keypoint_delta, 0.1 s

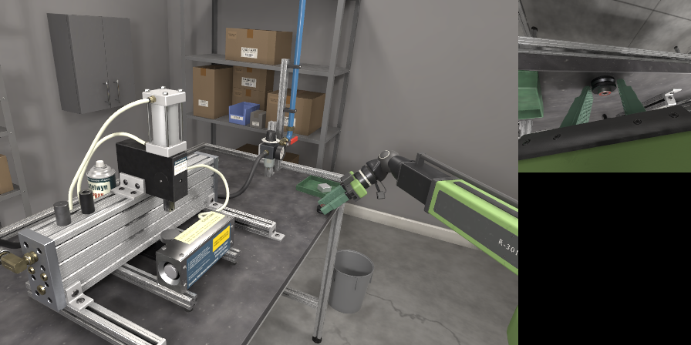R 253 554 1062, -73 68 -1, 1 0 -100, 43. Camera 574, 2 39 92, 100 -6 0

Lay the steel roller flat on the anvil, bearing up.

R500501500500499484500499516
